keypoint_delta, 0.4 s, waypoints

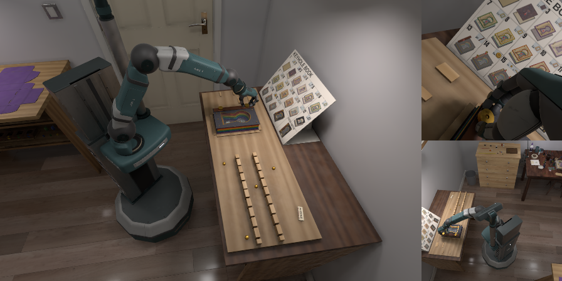R 178 726 838, -1 100 8, 97 -1 23, 20, tips 16 30 123, 23 65 124, 6 65 124. Base. Camera 811, -1 77 63, 100 2 0

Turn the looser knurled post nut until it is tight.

R498500513496501467517501488t500492502i500505501m500505502 B500500500
